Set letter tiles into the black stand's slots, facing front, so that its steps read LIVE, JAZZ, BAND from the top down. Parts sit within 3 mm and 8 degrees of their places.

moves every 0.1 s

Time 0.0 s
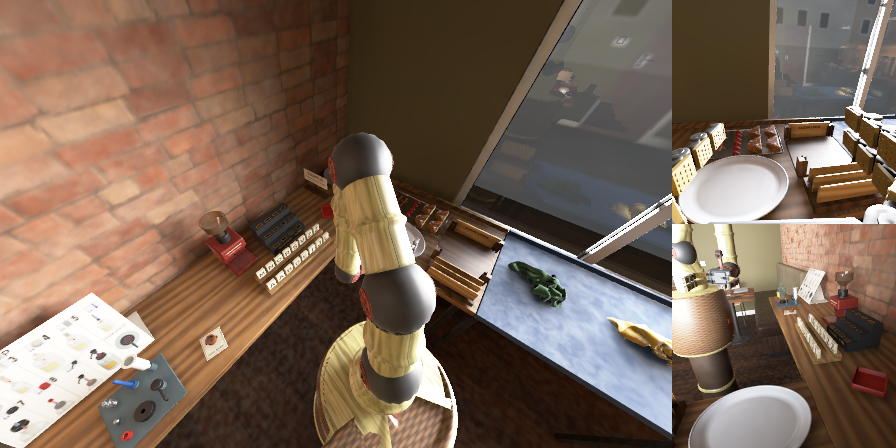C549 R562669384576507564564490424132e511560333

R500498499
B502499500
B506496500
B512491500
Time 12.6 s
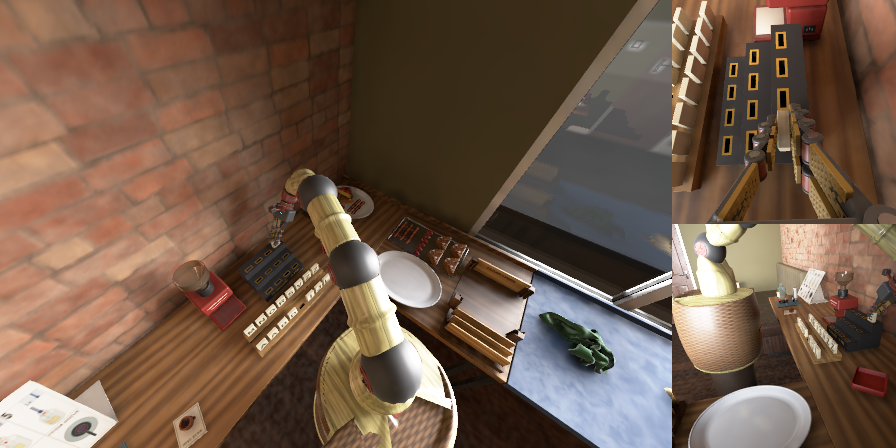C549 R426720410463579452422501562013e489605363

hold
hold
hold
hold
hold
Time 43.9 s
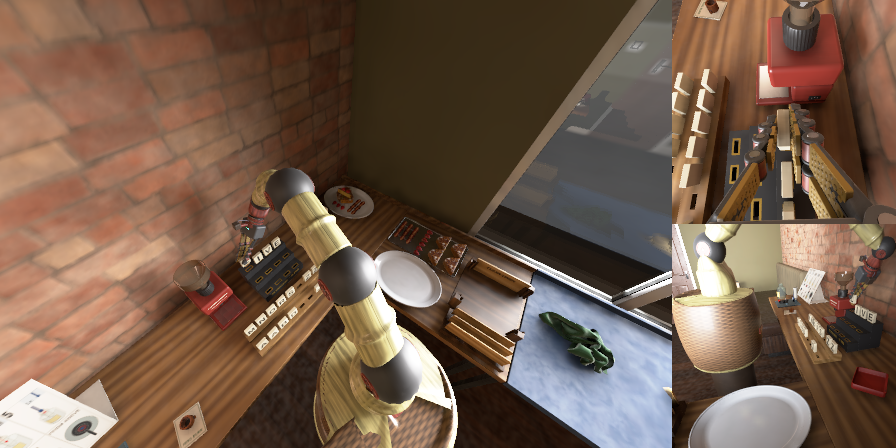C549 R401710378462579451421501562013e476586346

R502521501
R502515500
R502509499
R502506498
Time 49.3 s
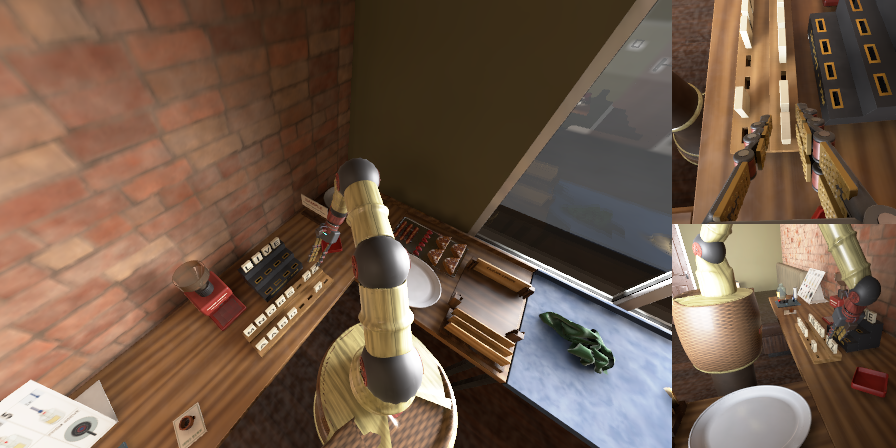C549 R475732390459579453425500566029e514592362

R494519492
R494522493
R496521495
R499515498
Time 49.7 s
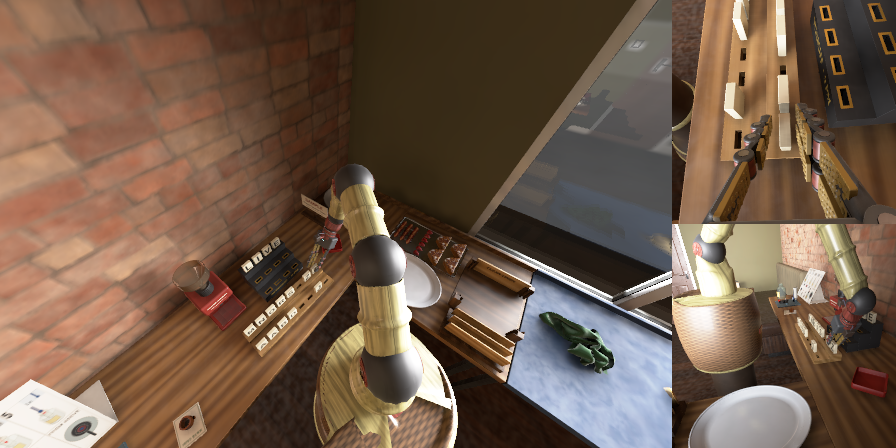C549 R473741388460579454424500565029e512598365

R500508498
R500502498
R500499498
hold
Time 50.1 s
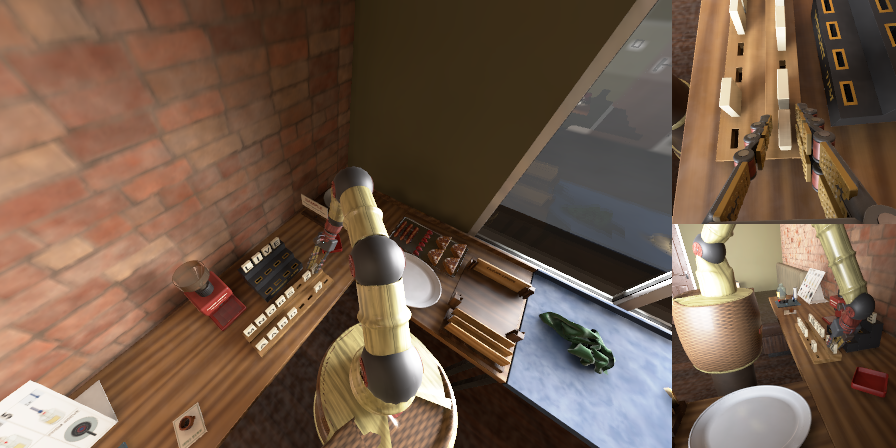C549 R473744388460579454424500566029e512600365

hold
hold
hold
R499499499
R498498498
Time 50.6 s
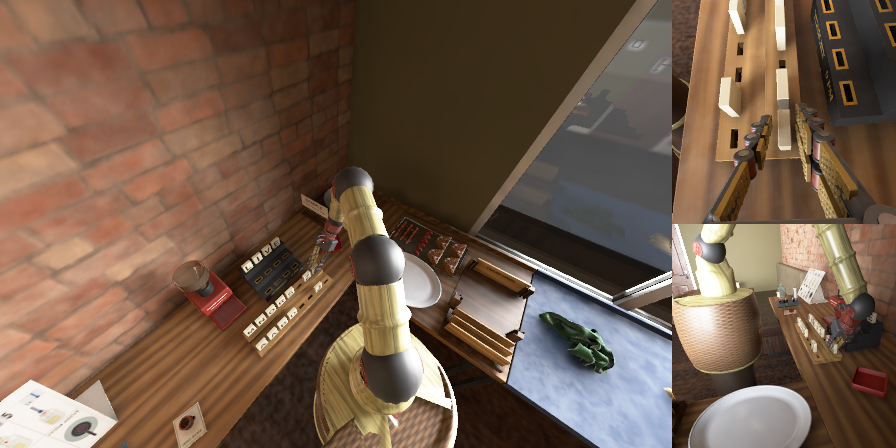C549 R473744388460579454425500566029e512600365

R499498498
hold
hold
R500498499500500500471
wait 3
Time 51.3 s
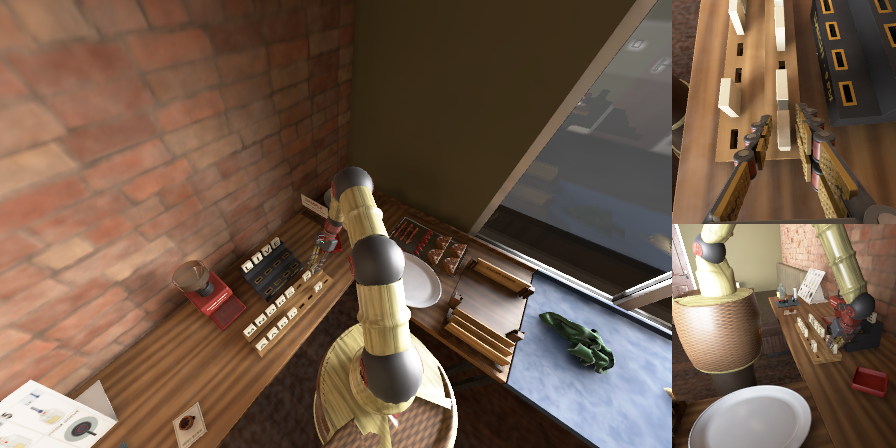C549 R473744388460579454425500566029e512600365

hold
hold
hold
hold
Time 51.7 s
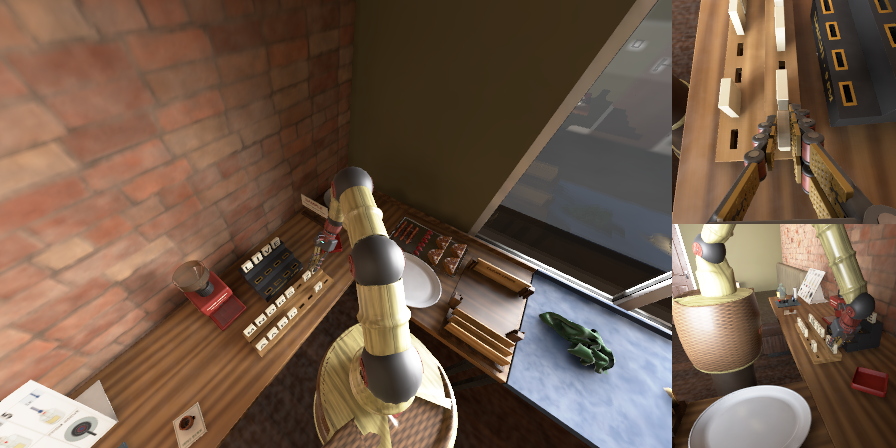C549 R473744388460579454425500566013e512600365

hold
hold
R500495498
R500488498
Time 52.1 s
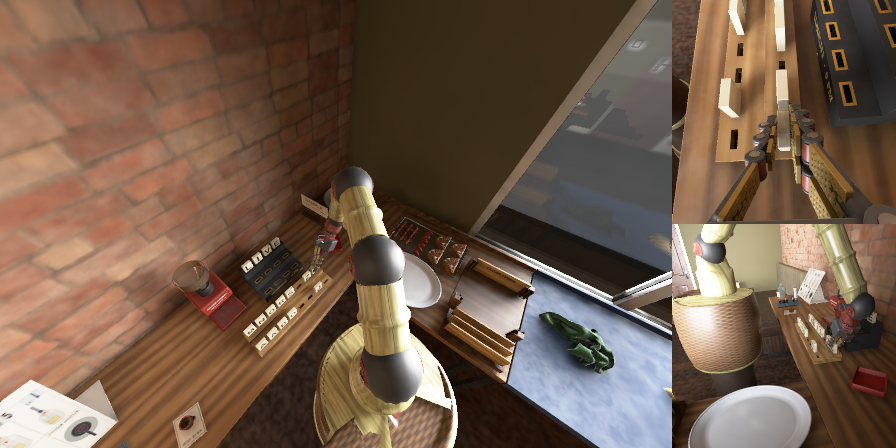C549 R473744388460579454425500566013e512599365

R500478499
R500469499
R496461500500499500500
R489455502
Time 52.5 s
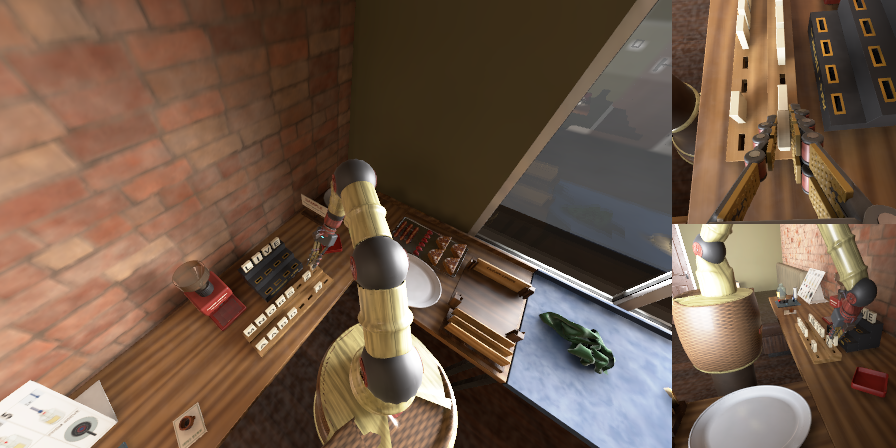C549 R472732388460579454424500565013e512590361

R478456507500498500500
R467462511499498500500
R458471514499498500500
R454479516499498500500
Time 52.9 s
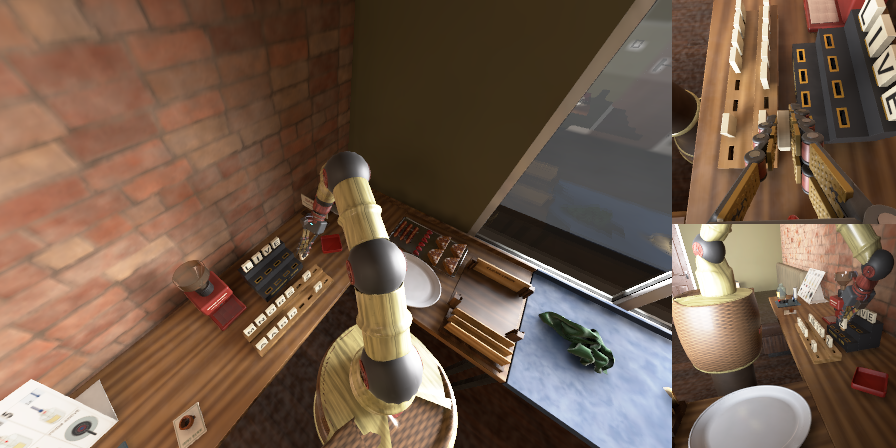C549 R460716393462580453423501563013e506584357

R454486516
R456493514
R463497512501500501500
R473499508
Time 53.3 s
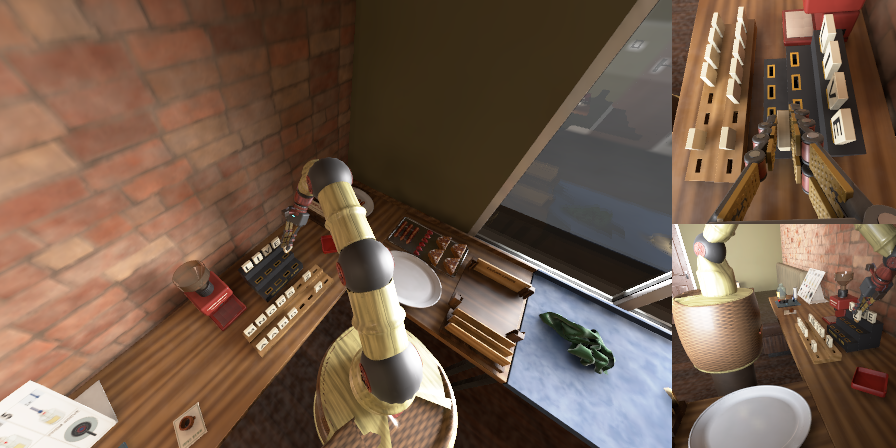C549 R442713399463579452421502562013e497589358

R483500505
hold
hold
R501498499
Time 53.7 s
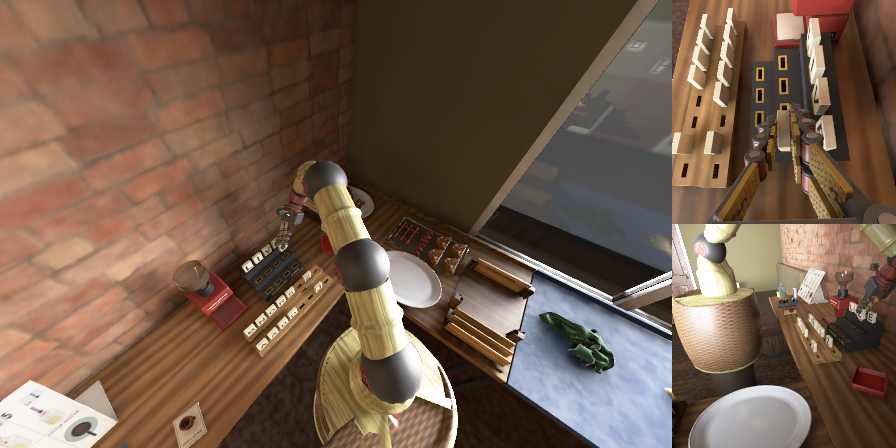C549 R437713401463579452422501562013e495591358

hold
R500505499
R501516499499500501500
R501523499
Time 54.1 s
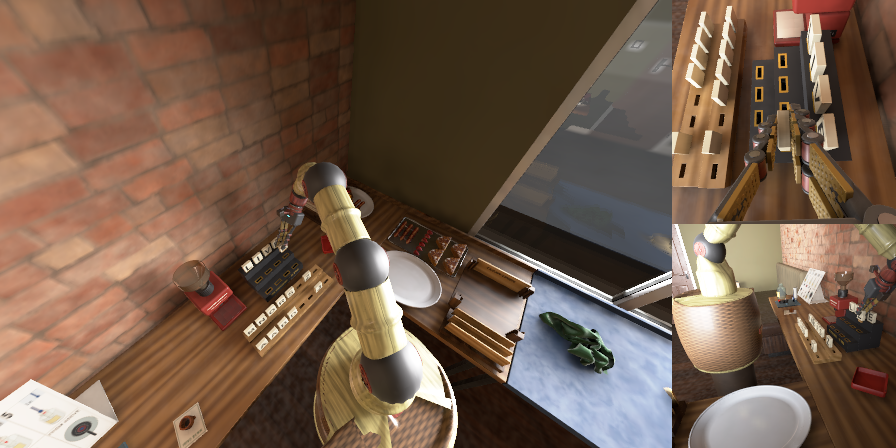C549 R437717401462579452422501562013e494594360

R501524500
R501519500
R501512498
R501507497
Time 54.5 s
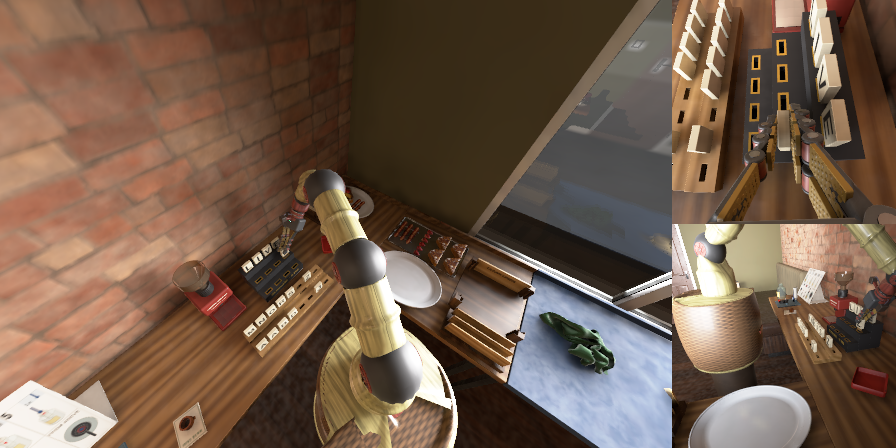C549 R437726401462578451422501562013e494600362

R500505498
R500506499
R500507499
R501505499
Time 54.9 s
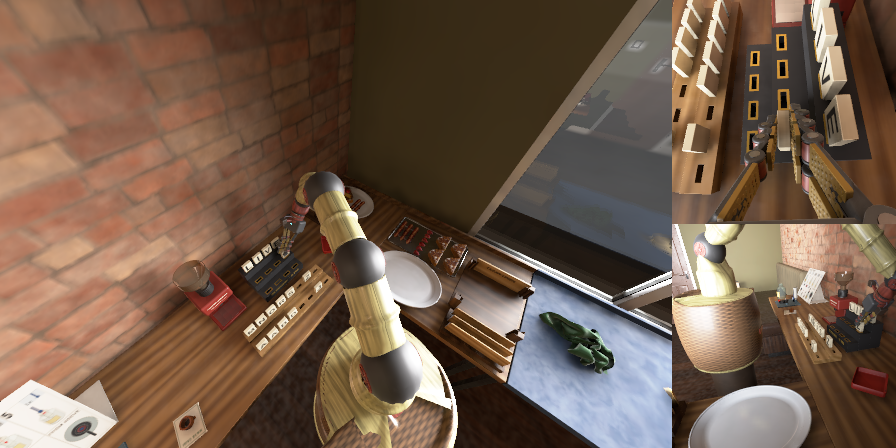C549 R437729401462579451422500562013e493602363

R500502499
hold
hold
hold
hold
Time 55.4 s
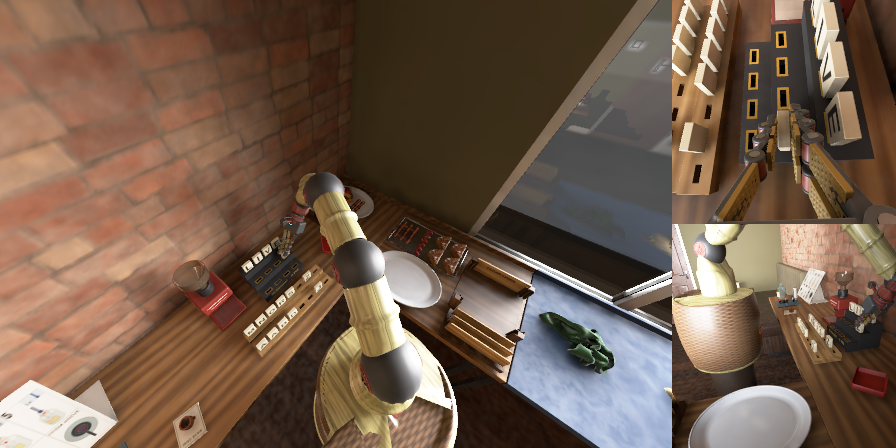C549 R437730401462579451422500562013e493603363

R501498499500500500516
hold
hold
hold
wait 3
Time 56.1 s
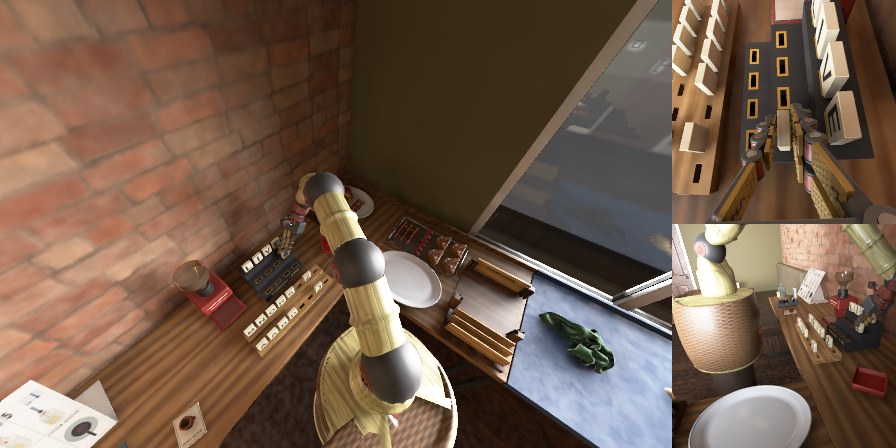C549 R437730401462579451422500562020e493603363

R500498498
hold
hold
hold
hold
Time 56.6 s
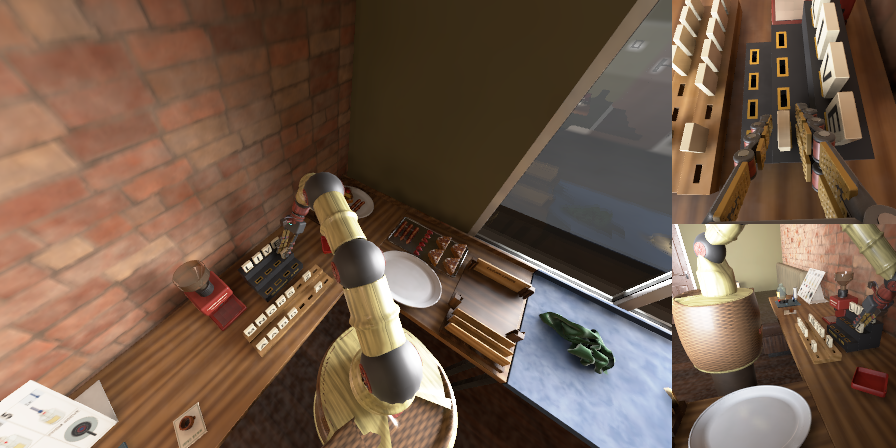C549 R437730401462579451422500562029e493603363

R500487499
R502474498
R508467494
R517470486500501500500
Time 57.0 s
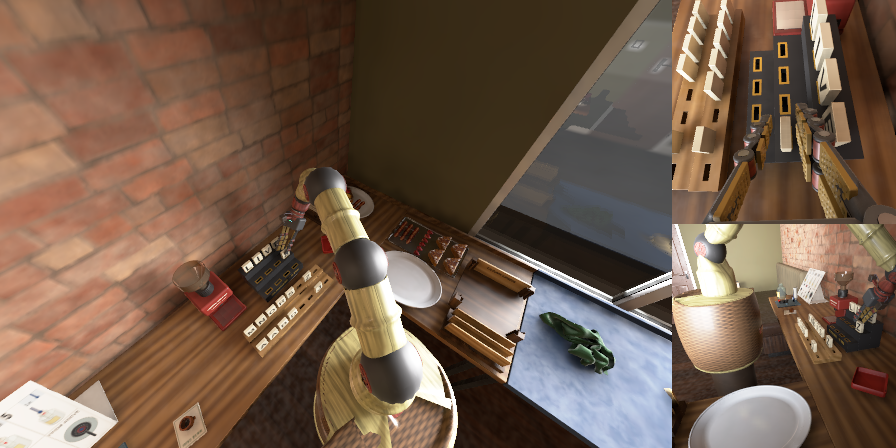C549 R439722400462579452422500562029e495596361

R527485479
R535502473500501500500
R538515471500501500500
R537518473500502500500
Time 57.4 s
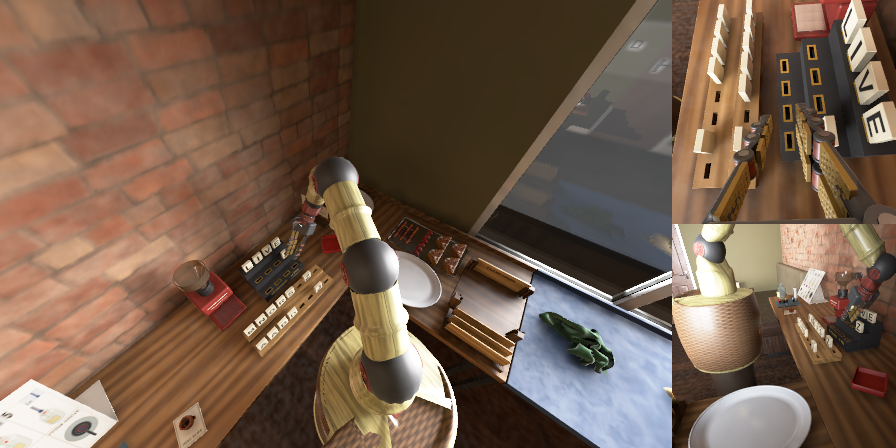C549 R452721391460579453423499564029e502587358

R533519474
R529519477
R523516482
R516513486
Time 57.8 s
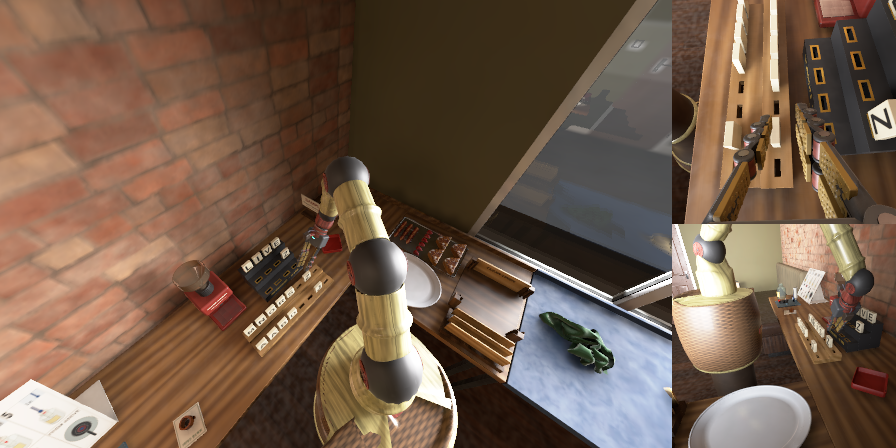C549 R464729382459579453424499565029e507587358

R508506492
hold
hold
hold
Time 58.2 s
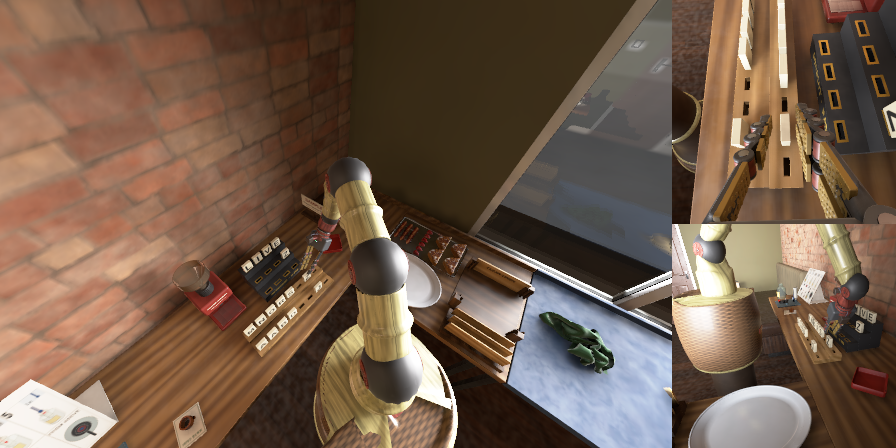C549 R466731380460579453424500565029e508588358

R498508496
R496517494500501499500
R495523493
R495521495
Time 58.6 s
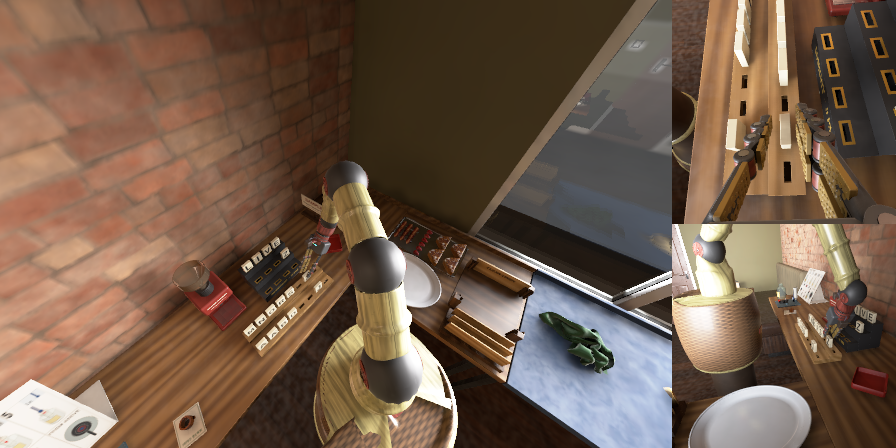C549 R465738379460579453424501566029e507592360

R498518496501500500500
R500512498
R500505498
hold
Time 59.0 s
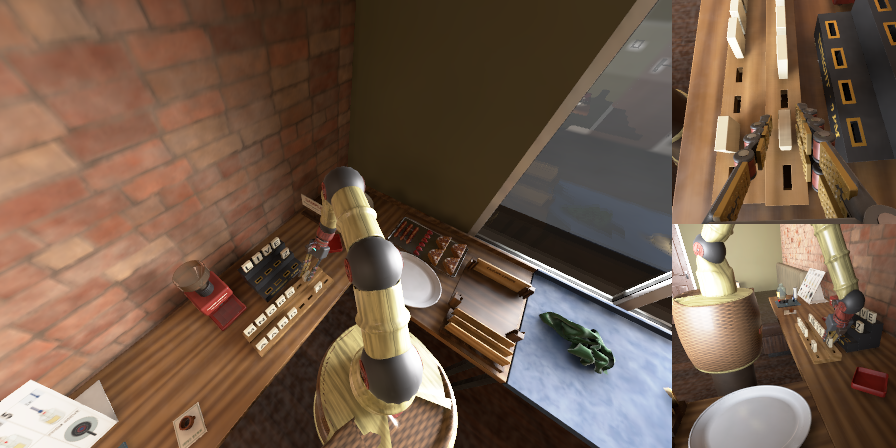C549 R465744377460579454424500565029e506597361

hold
hold
R500498499500500500471
hold
hold
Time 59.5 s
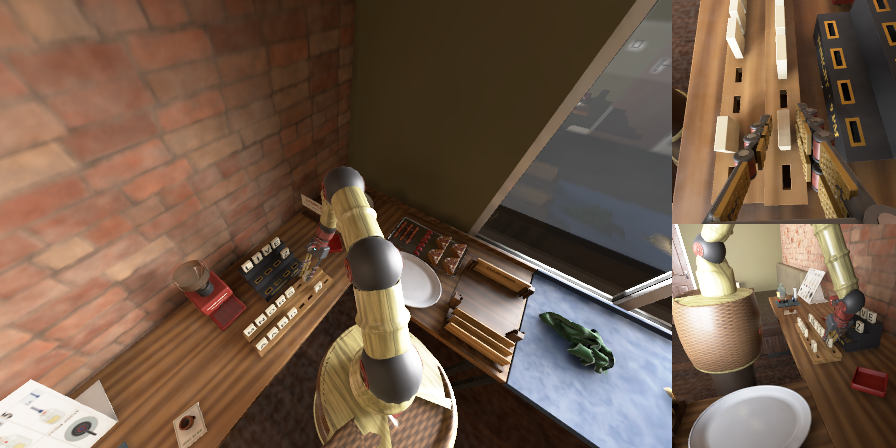C549 R464744378460579454424500565029e506597361

R500499498
hold
hold
R500498499
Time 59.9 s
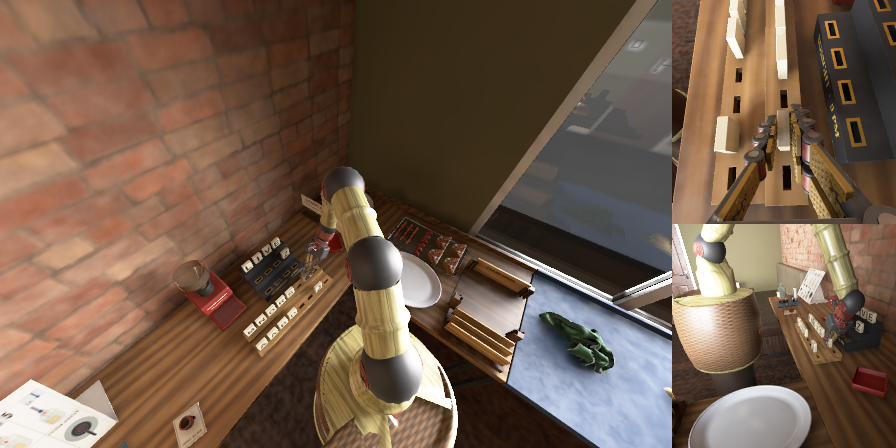C549 R464744378460579454424500565013e506597361

hold
hold
hold
R500497499
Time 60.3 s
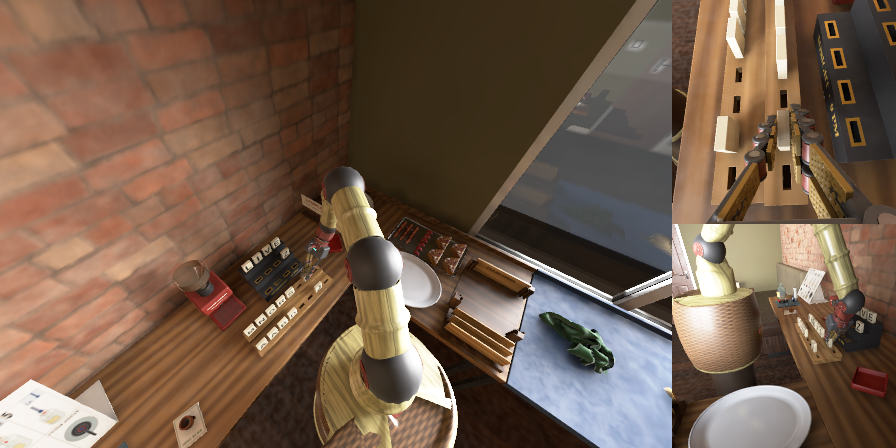C549 R464744378460579454424500565013e506597361

R500491499
R500484498
R500474498
R499466498
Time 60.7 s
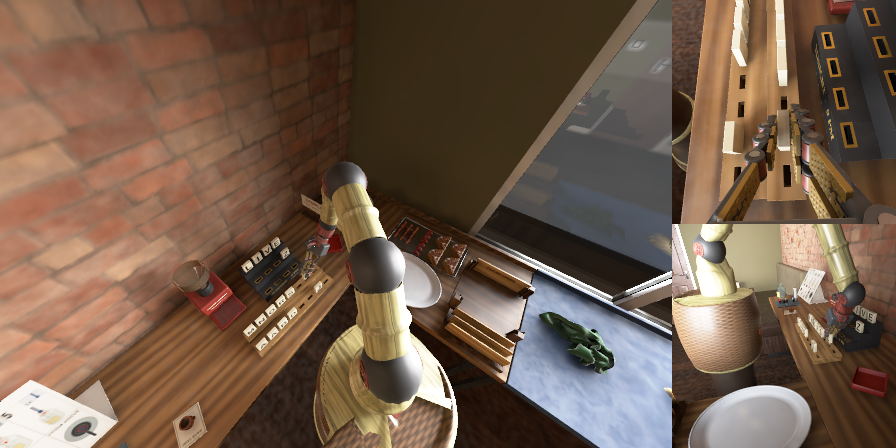C549 R464736378460579454425500566013e506592359

R493457502500499500500
R485454504
R472458508499498500500
R462466511499498500500
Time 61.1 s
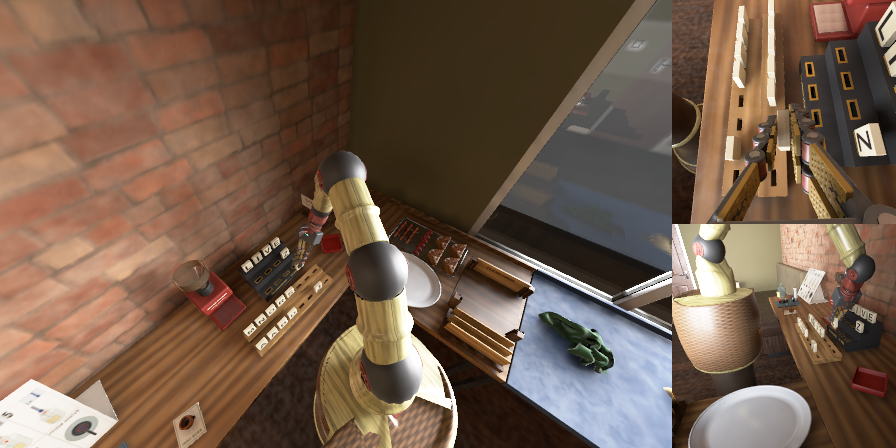C549 R456719381461579453423500564013e504581353

R456476514499498500500
R453483516500498500500
R455490515
R459495513
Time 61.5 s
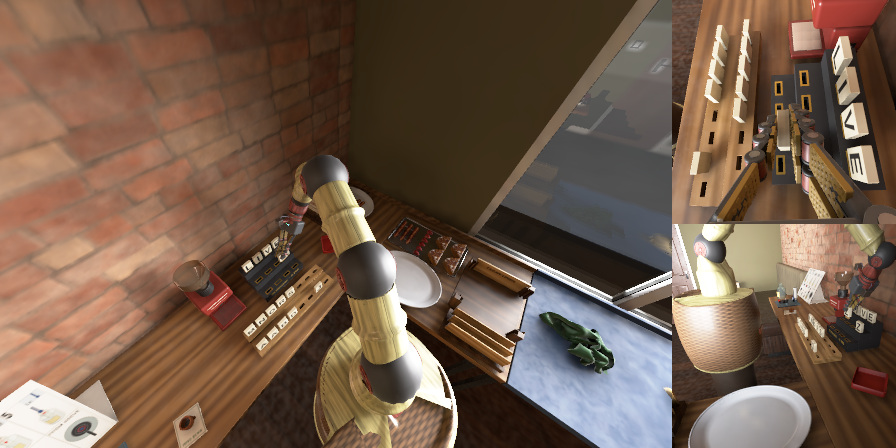C549 R437713387463580452422502562013e495583352

R468499510
R478500507
R489500503
hold
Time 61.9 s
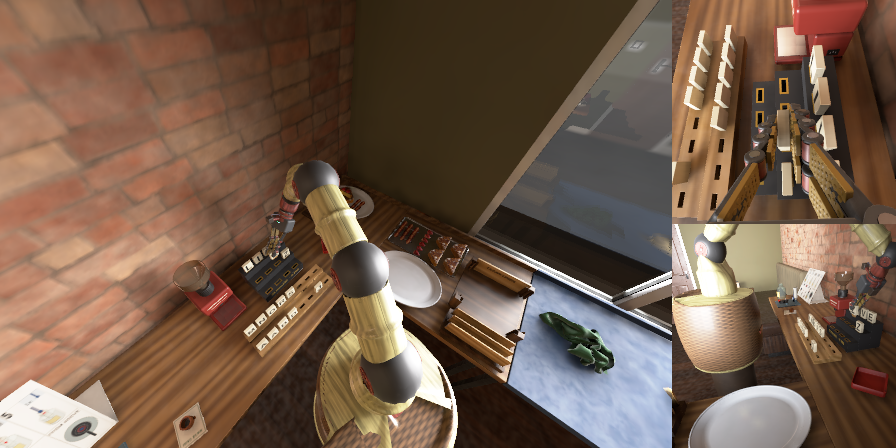C549 R429713390463579452422501563013e490587353

hold
hold
hold
hold
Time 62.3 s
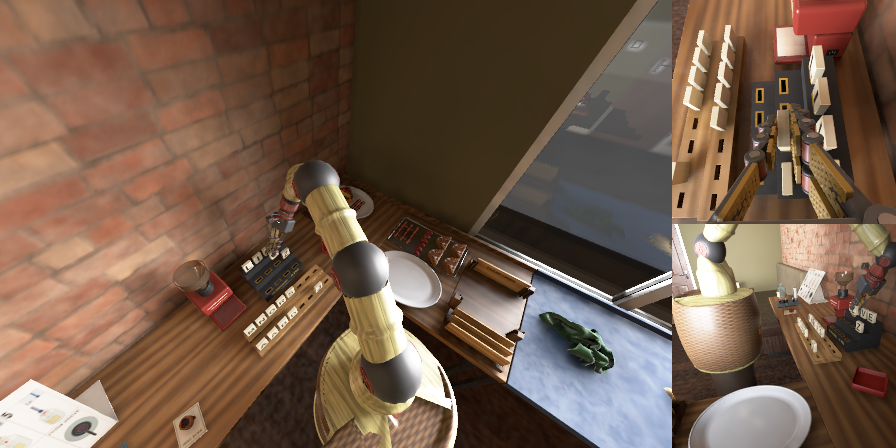C549 R429713390462579452422501563013e490587353

hold
R501499499
hold
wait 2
R502509500500499500500
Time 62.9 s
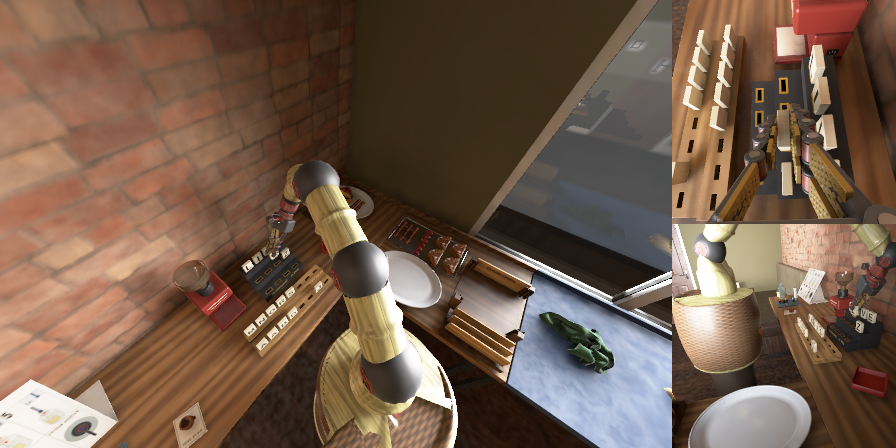C549 R429714390462579452422501563013e490587353

R502520500499499501500
R502525500
R501522500
R501515499
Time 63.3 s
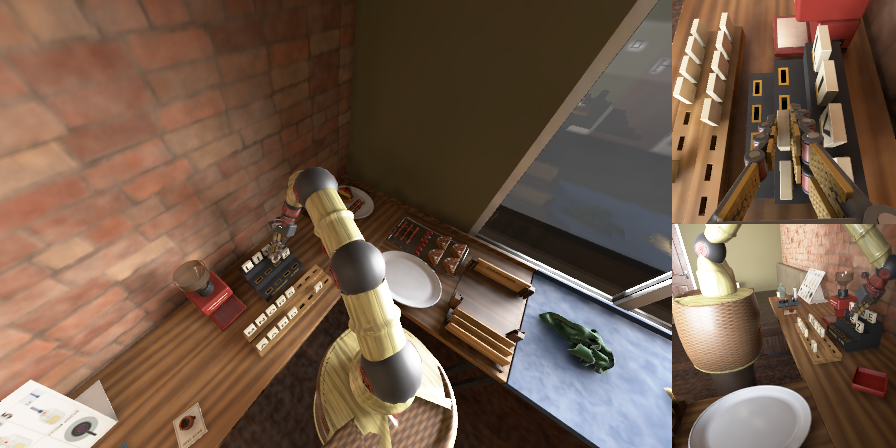C549 R429723391462578451421501562013e489595357

R501509498
R501507498
R501507498
R500506499
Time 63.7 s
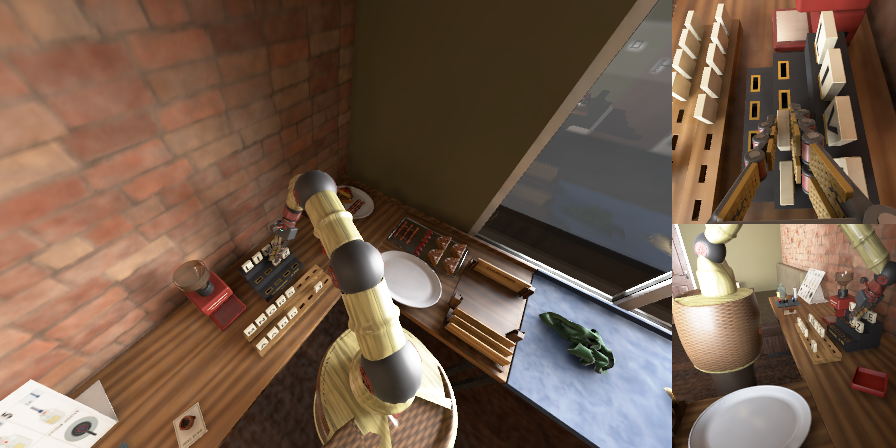C549 R429728391462579451421500562013e488597358

R501506499
R501503499
hold
R501498499
hold
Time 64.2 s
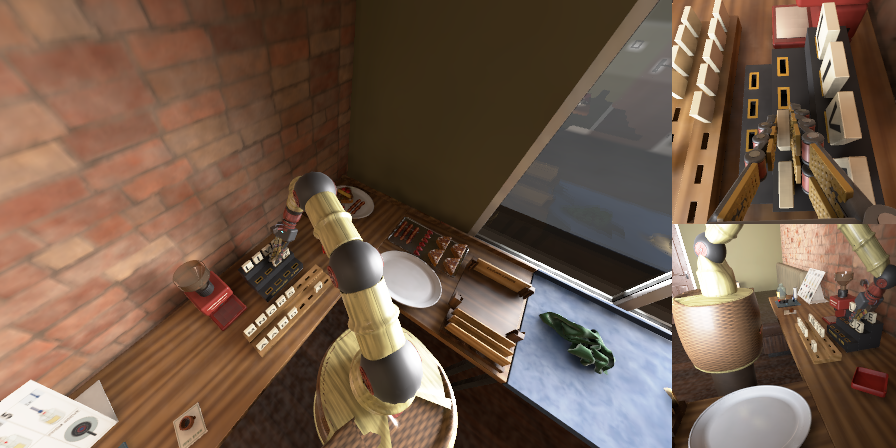C549 R429730390462579451421500562013e488599359

hold
hold
hold
R502497499
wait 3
R502498499500500500516
hold
hold
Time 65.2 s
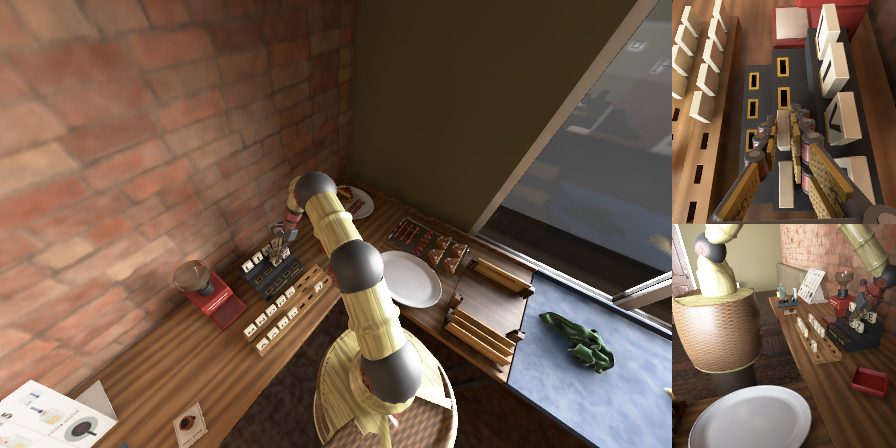C549 R429730390462578451421500562013e488599359

hold
hold
hold
hold
hold
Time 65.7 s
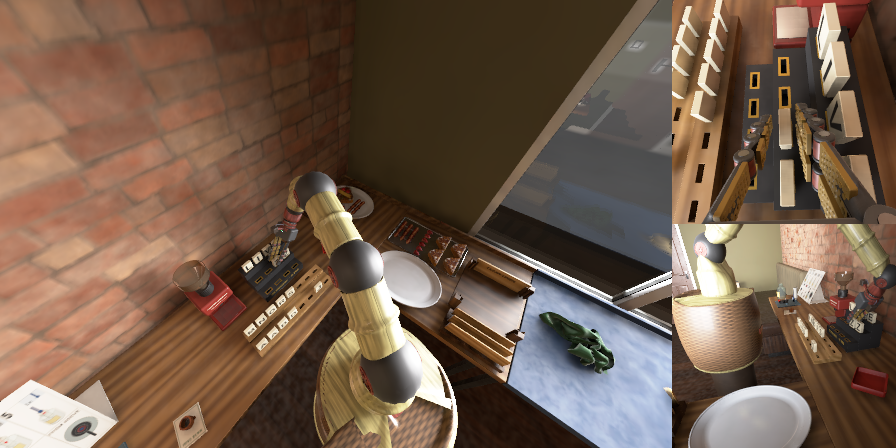C549 R429730390462579451421500562029e488599359

R500498499
hold
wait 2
R501486499
R501474496
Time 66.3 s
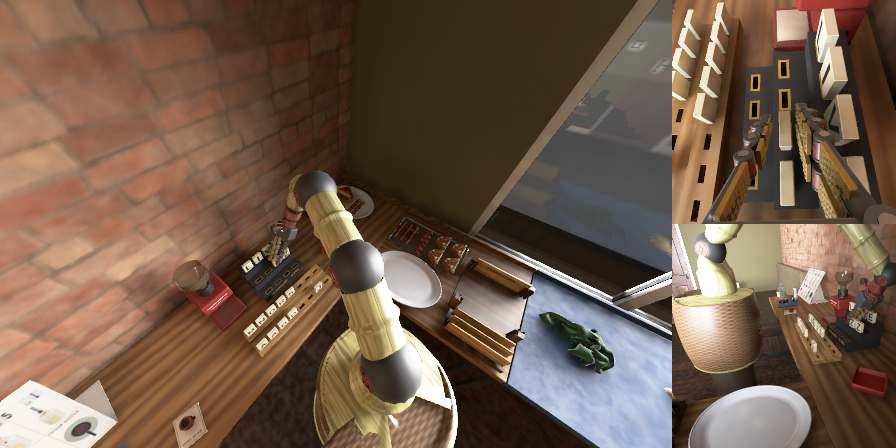C549 R429726390462579451422500562029e488598358

R502469484
R504474468
R505485456
R505497450500501499500
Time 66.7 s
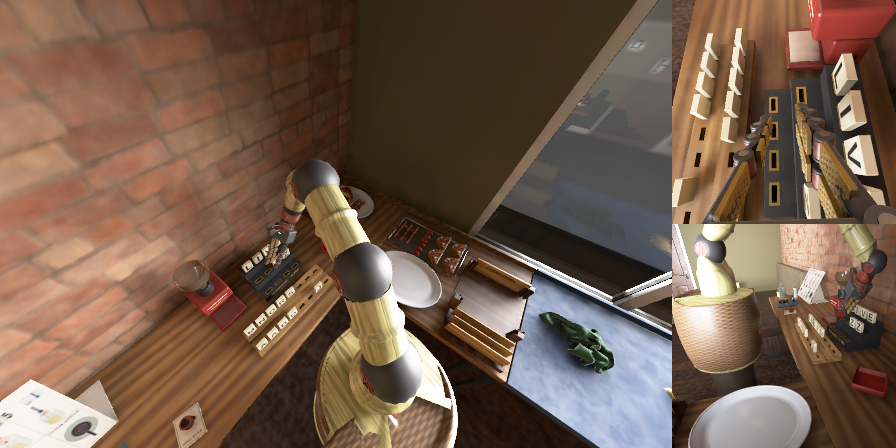C549 R431718376462579452422500562029e489584350

R505505448
R505506449500501500500
R506507449500501500500
R507506449500501500500
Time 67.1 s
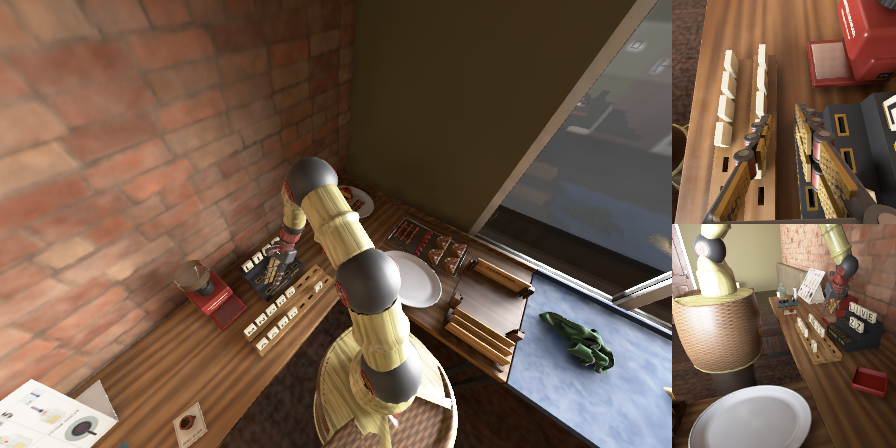C549 R433721355461579453423500564029e489577342

R507506448500501500500
R506506449500501499500
R506508449
R506511451500501500500
